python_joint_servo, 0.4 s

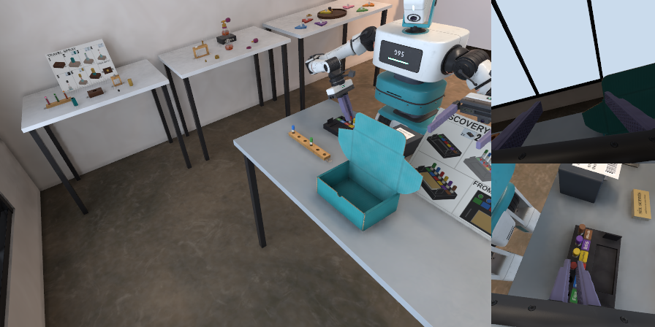R joints 46 49 -49 133 -96 87 -24, 312 -87 51, -5 45 -89, 99 11 0, 13. L joints -7 52 49 131 -120 67 4, 480 472 308, 97 3 -23, 0 -99 -12, 128. Torso joints 342. Base. Camera 1302 870 875, -31 -72 -61, -86 49 -14
right.servo_j([0.807, 0.853, -0.862, 2.323, -1.681, 1.510, -0.418])
right.gripper.move(0.013)
left.servo_j([-0.120, 0.900, 0.849, 2.279, -2.099, 1.161, 0.066])
left.gripper.move(0.128)
torso.move(0.342)
base.move(0.000, 0.000, 0.000)

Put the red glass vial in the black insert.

right.servo_j([0.802, 0.856, -0.870, 2.335, -1.691, 1.516, -0.407])
right.gripper.move(0.000)
left.servo_j([-0.119, 0.901, 0.849, 2.280, -2.099, 1.162, 0.068])
